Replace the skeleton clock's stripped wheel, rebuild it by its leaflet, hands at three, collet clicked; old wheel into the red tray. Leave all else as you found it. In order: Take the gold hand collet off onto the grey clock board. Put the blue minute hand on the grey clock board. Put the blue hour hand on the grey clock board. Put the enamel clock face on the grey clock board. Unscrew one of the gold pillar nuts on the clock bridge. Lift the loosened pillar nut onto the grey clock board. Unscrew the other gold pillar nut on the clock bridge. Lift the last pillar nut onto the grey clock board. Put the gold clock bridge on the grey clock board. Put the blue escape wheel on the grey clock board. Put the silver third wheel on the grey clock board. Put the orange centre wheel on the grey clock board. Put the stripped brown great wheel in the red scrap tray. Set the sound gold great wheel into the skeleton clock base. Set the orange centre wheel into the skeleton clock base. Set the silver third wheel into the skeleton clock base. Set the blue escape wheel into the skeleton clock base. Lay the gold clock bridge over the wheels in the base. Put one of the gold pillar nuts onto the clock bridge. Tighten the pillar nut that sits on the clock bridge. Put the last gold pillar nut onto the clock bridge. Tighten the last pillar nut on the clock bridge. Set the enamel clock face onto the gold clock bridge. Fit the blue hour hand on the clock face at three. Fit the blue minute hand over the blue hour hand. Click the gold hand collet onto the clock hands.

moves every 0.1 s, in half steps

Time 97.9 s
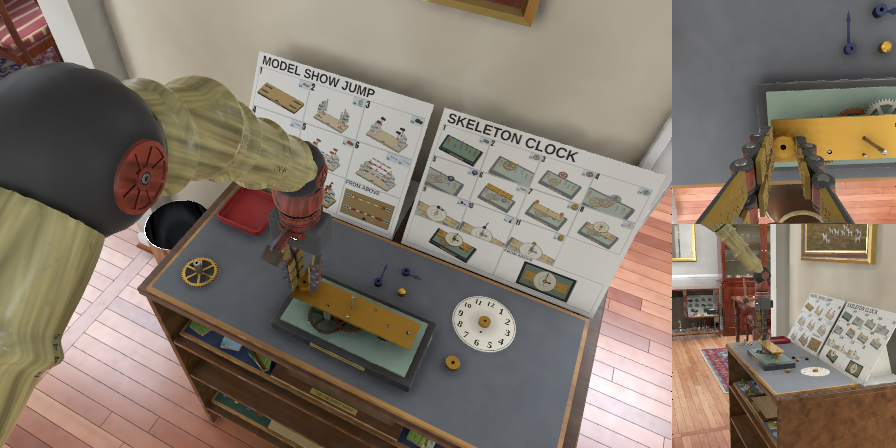C550 R490691381500600500594500465024e461549309

R498496496500380500500
R498496496501378499500
R498496496500378497500
R498496496500380497500
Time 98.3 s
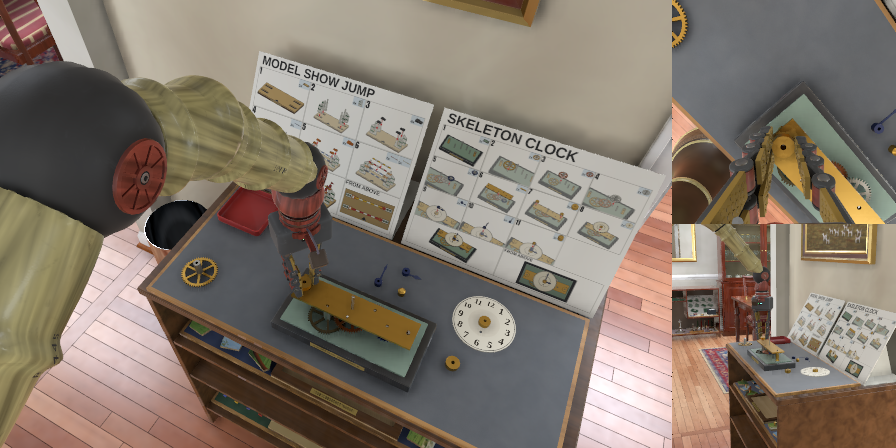C550 R490691381500600500586500552024e461549309

R498496496499380499500
R498496496499380499500
R498496496499380499500
R500498494499380499500
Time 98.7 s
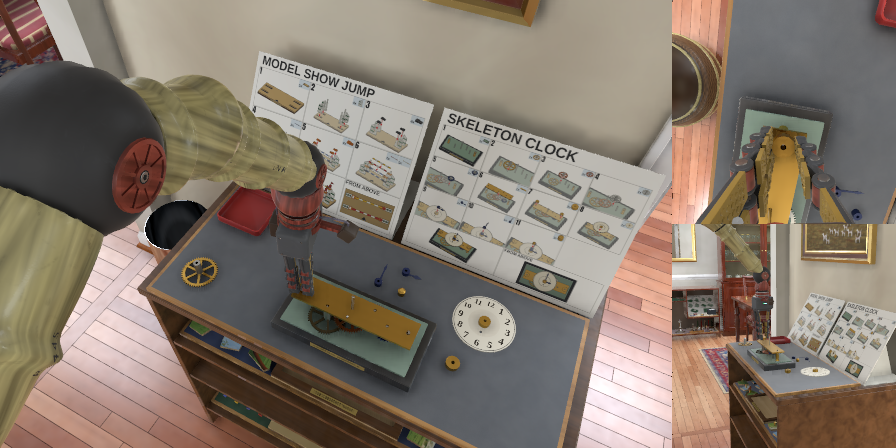C550 R489691381500600500524500597024e461549309

R500498494500380500500
R501496496500380500510
R501496496499380499500
R501496496500396497500
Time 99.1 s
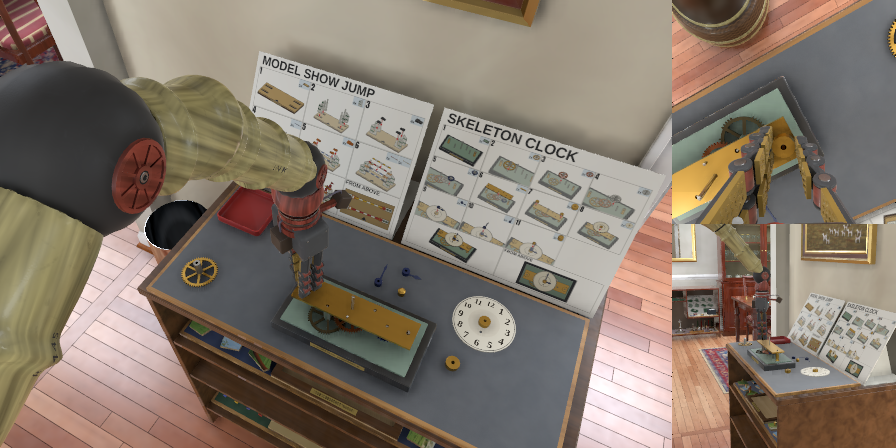C550 R489691381500600500432500573027e461549309

R501498496500480500500
R500498497501570501500
R501498499501612501500
R500496497500620500500
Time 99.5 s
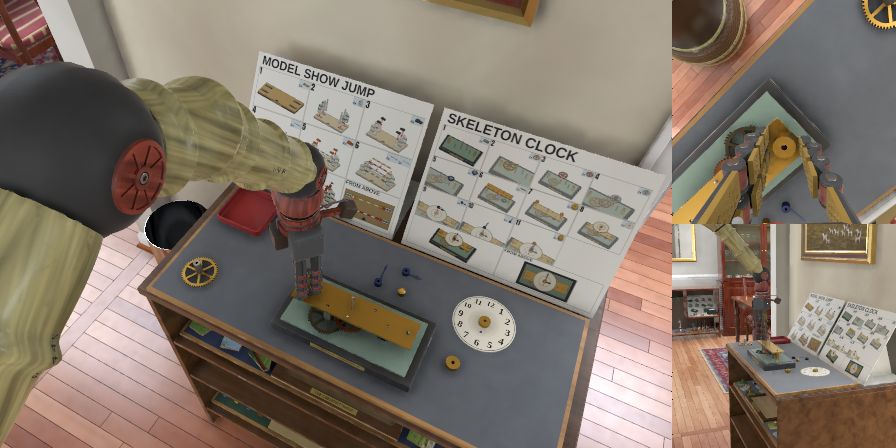C550 R490691381500600500473500596034e461549309

R500496497500620500500
R500496497501620501500
R501496499501620501500
R503496497501620501500
